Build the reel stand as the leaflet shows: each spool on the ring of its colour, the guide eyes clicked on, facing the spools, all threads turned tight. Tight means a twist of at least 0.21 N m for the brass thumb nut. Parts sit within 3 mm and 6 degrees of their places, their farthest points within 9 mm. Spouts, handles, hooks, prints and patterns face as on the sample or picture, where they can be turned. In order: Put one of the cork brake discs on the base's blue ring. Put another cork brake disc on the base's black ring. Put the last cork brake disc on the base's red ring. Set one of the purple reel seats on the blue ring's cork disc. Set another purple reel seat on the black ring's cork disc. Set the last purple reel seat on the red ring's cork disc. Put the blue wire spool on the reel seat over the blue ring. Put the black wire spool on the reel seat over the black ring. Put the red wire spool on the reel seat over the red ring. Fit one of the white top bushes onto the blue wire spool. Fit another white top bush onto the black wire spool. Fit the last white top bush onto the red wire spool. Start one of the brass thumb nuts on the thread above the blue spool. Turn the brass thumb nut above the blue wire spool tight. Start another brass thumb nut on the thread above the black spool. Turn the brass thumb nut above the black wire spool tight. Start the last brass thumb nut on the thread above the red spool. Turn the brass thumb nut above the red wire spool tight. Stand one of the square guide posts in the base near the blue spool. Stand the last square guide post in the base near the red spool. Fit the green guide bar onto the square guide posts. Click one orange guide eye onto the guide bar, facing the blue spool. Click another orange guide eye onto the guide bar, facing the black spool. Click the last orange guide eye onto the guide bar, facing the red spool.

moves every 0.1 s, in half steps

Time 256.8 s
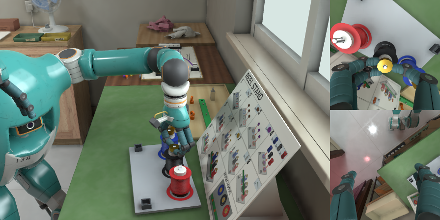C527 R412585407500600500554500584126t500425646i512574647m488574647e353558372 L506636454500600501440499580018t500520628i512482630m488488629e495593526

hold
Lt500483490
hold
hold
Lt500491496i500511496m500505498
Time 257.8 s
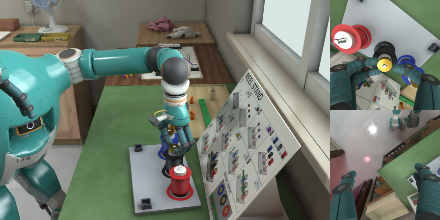C527 R412585407500600500554500584126t500425646i512574647m488574647e352558372 L505634455499600501440498580026t500524629i512478631m488483632e495592526

Re501500502 L496442509t500506501i500492500m500487499e494460506
L500428522499496498500t500503501i500495500e493442519
L503458531500468500500i500499500m500496500e497464528
L503486531500440500500e500484531
L503500531500428500500e501492532
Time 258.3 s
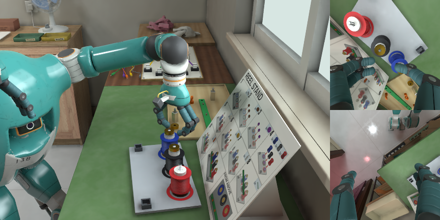C527 R412585407500600500554500584126t500425646i512574647m488574647e352558372 L505623461500600500420500559038t500528630i512473631m488473630e494583531

L501500532500424500500i500501500
L501502535501422502500
L503502538501424502500
L502506541500424500500
L501506542500424500500
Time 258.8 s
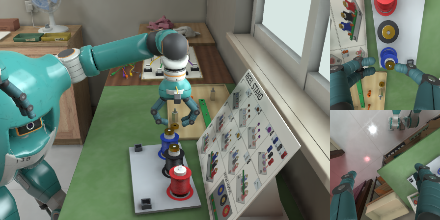C527 R412585407500600500554500584126t500425646i512574647m488574647e352558372 L506624471500600500400500491037t500528630i512473631m488473630e494582541

L502506544500424500500
L502508544500424500500e494494546
L502508544500424500500e493494545
L502508544501422502500e492496543
L503508543501424502500e490496544
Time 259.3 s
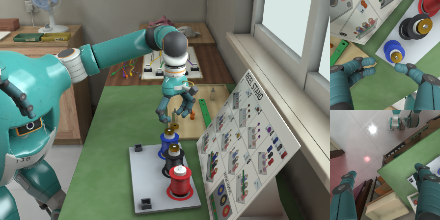C527 R412585407500600500554500584126t500425646i512574647m488574647e352558372 L506626483500600501432500427037t500528630i512473631m488473630e493581554

L505508544500424500500e489496542
L502506544500424500500e487494544
L502506544500424500500
L503506543500422500500
L502508544500424500500
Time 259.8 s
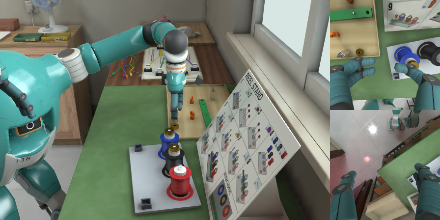C527 R412585407500600500554500584126t500425646i512574647m488574647e352558372 L507628495500600500497500400037t500528630i512473631m488473630e489580566

L502508544500424500500
L502508544500424500500
L503508543501424502500
L502506541501424502500
L502506537500424500500
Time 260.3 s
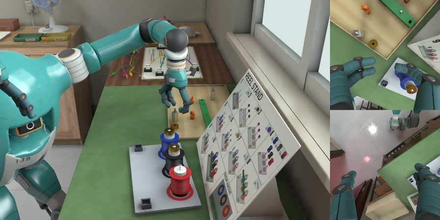C527 R412585407500600500554500584126t500425646i512574647m488574647e352558372 L507630507500600501564501423037t500528630i512473631m488473630e485581576

L503506531500424500500
L503508527500424500500
L502508525500428500500
L501514532500446500500
L500520538500468500500
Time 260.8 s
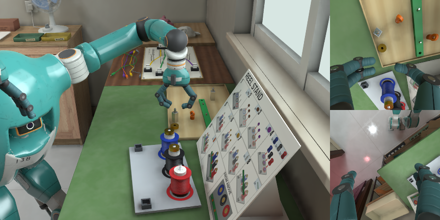C527 R412585407500600500554500584126t500425646i512574647m488574647e352558372 L508633515500600500596500473037t500528630i512473631m488473630e481581583

L501522528500486500500
L501520513500496500500
L500512504
hold
hold
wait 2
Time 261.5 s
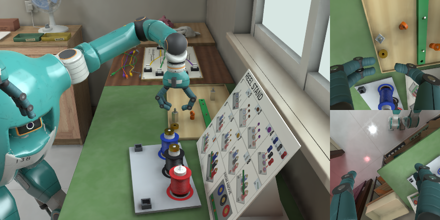C527 R412585407500600500554500584126t500425646i512574647m488574647e352558372 L508636518500600500597500477037t500528630i512473631m488473630e478582587

L502518499
L502536499
L500548500
L500552500
L500550500
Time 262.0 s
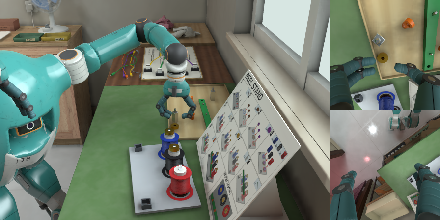C527 R412585407500600500554500584126t500425646i512574647m488574647e352558372 L508644518500600501597500477037t500528630i512473631m488473630e479584587

L500542500
L503528501
L504516500
L506506498
L510500496
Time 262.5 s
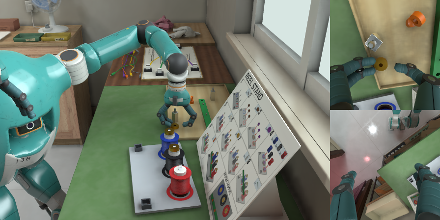C527 R412585407500600500554500584126t500425646i512574647m488574647e352558372 L509652518500600500597500477037t500528630i512473631m488473630e480585586

L517500496
L521500496
L525500494
L525498494e509498485
L525500494e507496489
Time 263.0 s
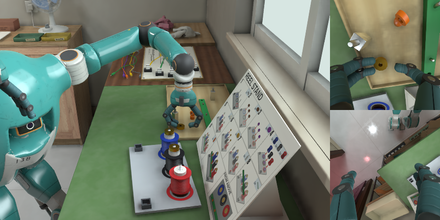C527 R412585407500600500554500584126t500425646i512574647m488574647e352558372 L515652517500600500597500477037t500528630i512473631m488473630e482586583

L525500494
L523500495
L521500496
L517500496
hold
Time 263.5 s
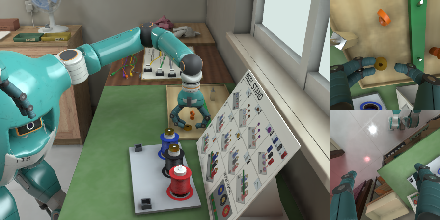C527 R412585407500600500554500584126t500425646i512574647m488574647e352558372 L521652516500600500597500477037t500528630i512473631m488473630e484586580

L500498500
L494498502
L489498502
L489500502
L494500502
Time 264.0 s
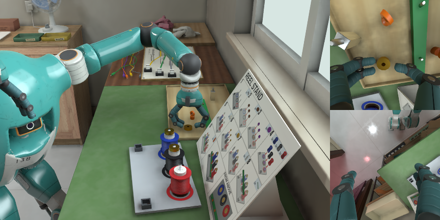C527 R412585407500600500554500584126t500425646i512574647m488574647e352558372 L519652516500600500597500477037t500528630i512473631m488473630e483586581

hold
hold
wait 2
L498510501
L498518501
L498512501
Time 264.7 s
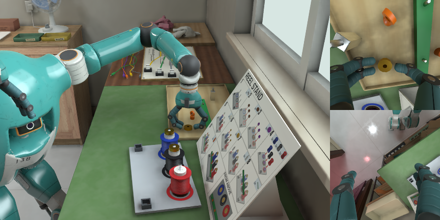C527 R412585407500600500554500584126t500425646i512574647m488574647e352558372 L518654516500600500597500477037t500528630i512473631m488473630e483586581

L500504500
hold
hold
Lt500496500i500504500m500504500
L500502500t500488500i500512500m500512500
hold
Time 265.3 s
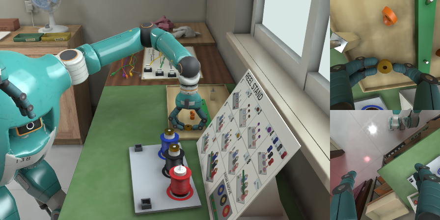C527 R412585407500600500554500584126t500425646i512574647m488574647e352558372 L519655516500600500597500477025t500521630i512479631m488479631e483586581

Lt500500499i500501499m500501500
Lt500500498i500500498m500500499
Lt500496496i500503497m500502497
Lm500504497
Lt500493497i500506498m500506498
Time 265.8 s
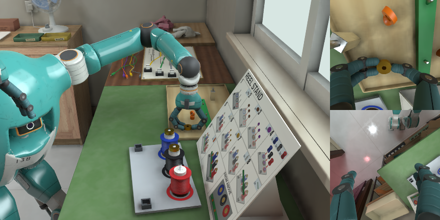C527 R412585407500600500554500584126t500425646i512574647m488574647e352558372 L518655516500600500597500477022t500520628i512481630m488481629e483586581

Lt500494498i500506498
hold
L500498500i500506498m500506498
L500486500t500494498
L500470500i500506498
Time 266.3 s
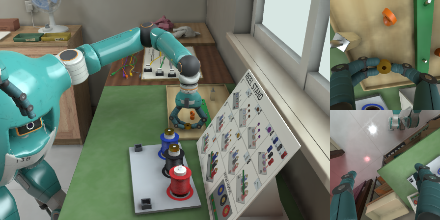C527 R412585407500600500554500584126t500425646i512574647m488574647e352558372 L518653516500600500597500477021t500520629i512482630m488481630e483586581

L500448500
L499428498
L498414485
L496412467500496500500
L493430448501478502500e522484453
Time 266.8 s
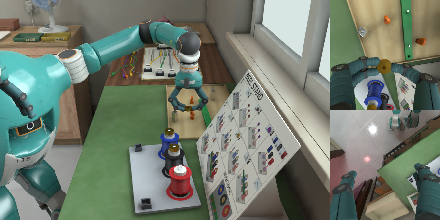C527 R412585407500600500554500584126t500425646i512574647m488574647e352558372 L518632511500600500598500481021t500520629i512482630m488482630e484583579

L491456430501458502500e526484441
L490476414500442500500e529488427
L488486403500432500500e530494417
L487492397500432500500e527496412
L486494393500436500500e521492406
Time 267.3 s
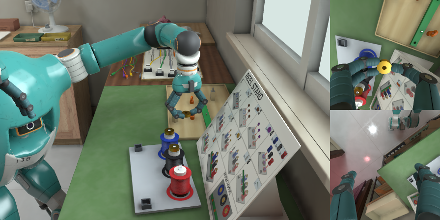C527 R412585407500600500554500584126t500425646i512574647m488574647e353558372 L515627486500600501593500536021t500520629i512482630m488482630e491580558

L486496393500438500500e514492403
L486496393500438500500e507494403
L487496394500436500500e499490401
L487494394499438498500
L485494394499438498500
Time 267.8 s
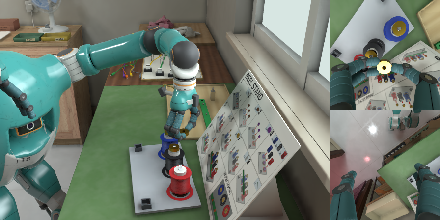C527 R412585407500600500554500584126t500425646i512574647m488574647e353558372 L512626460500600501562499579021t500520629i512482630m488482630e493577530

L486496395497436499500
L490496409497432499500
L491500425500434500500
L493510436500458500500
L493518445
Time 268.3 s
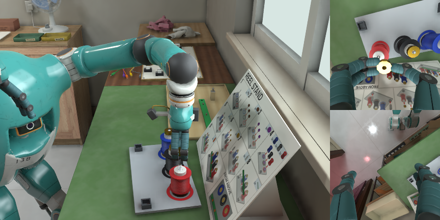C527 R412585407500600500554500584126t500425646i512574647m488574647e353558372 L508627434499600501510499599021t500520629i512482630m488482630e486578506

L497520469
L499516491
L500510500
hold
hold
hold
